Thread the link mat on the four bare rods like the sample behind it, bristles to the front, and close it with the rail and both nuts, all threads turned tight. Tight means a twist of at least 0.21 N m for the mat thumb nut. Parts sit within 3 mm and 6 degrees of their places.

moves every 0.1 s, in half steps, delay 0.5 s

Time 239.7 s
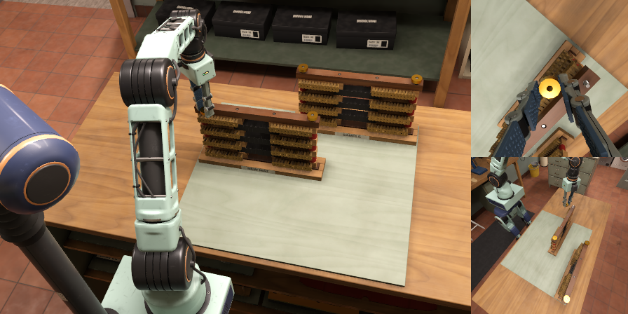C549 R448754521500600500429500570029e442661437

hold
R506500492
R512500486
R513500485
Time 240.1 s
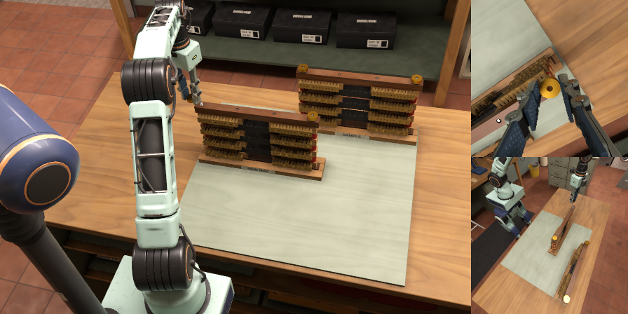C549 R441754528500600500417500555029e440666442

R512500486
R506500492
R503498497
hold
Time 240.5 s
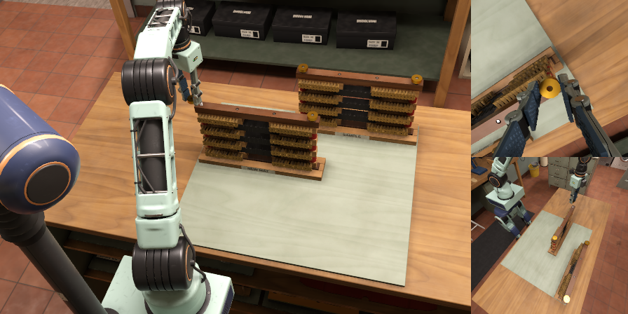C549 R443754527500600500417500555029e441664441

hold
R507500513
R514502526
R514504528499500501500
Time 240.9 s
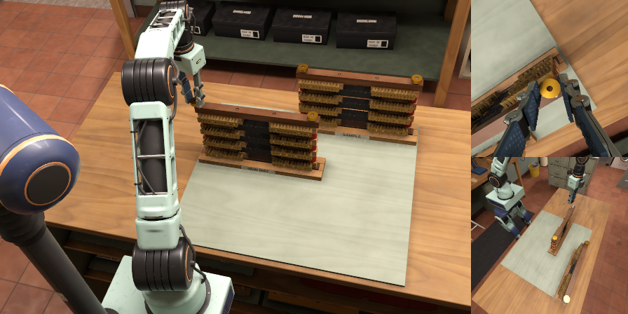C549 R444754525500600500417500555029e442663439

R511506523
R506506511
R501506504
R500506500501500499500
hold
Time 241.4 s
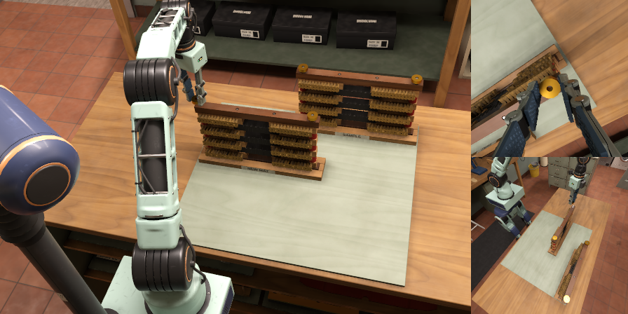C549 R446755529499600499417500555029e443667443

hold
R500498500
hold
R499504501
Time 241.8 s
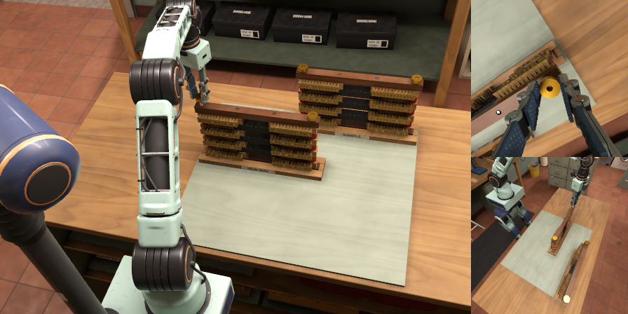C549 R447756531499600500417499555029e443668445

R499508501
R500510500
R500510500
R500510500
R500510500
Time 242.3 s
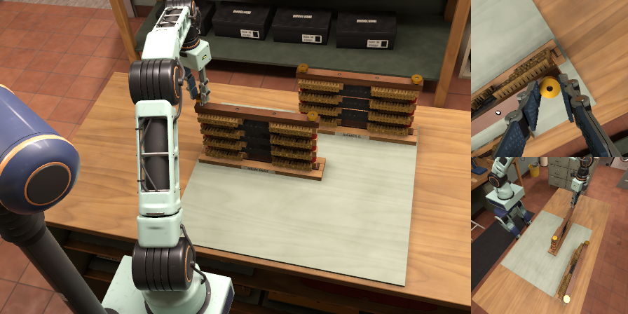C549 R447756531500600500417500555029e443668445

R500508500
R500508500
R500500500
hold
